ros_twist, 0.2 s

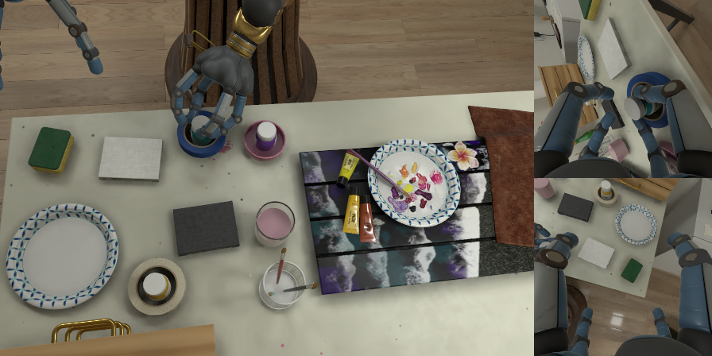R 480 -441 245, 56 2 -83, -36 -90 -26, 195, tips 0 -110 179, 109 0 179, 0 109 179, -109 0 179. L 537 -178 73, 58 -53 -62, -80 -23 -55, 55, tips 0 39 178, 35 0 176, 0 -35 176, -41 -2 178. Camera 1009 -162 922, -36 13 -92, 12 99 10

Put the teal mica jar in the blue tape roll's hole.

right_twist: {linear: {x: 0.000, y: 0.000, z: 0.000}, angular: {x: 0.00, y: 0.00, z: 0.00}}
right_gripper: {position: 0.195}
right_thumb: {thumb_x: 0.000, thumb_y: 0.000, thumb_z: 0.000}
right_index: {index_x: 0.000, index_y: 0.000, index_z: 0.000}
right_middle: {middle_x: 0.000, middle_y: 0.000, middle_z: 0.000}
right_ring: {ring_x: 0.000, ring_y: 0.000, ring_z: 0.000}
left_twist: {linear: {x: -0.003, y: -0.003, z: 0.049}, angular: {x: 0.00, y: 0.00, z: 0.00}}
left_gripper: {position: 0.075}
left_thumb: {thumb_x: 0.000, thumb_y: 0.055, thumb_z: 0.000}
left_index: {index_x: 0.067, index_y: 0.000, index_z: 0.010}
left_middle: {middle_x: 0.000, middle_y: -0.067, middle_z: 0.010}
left_ring: {ring_x: -0.061, ring_y: 0.004, ring_z: 0.001}
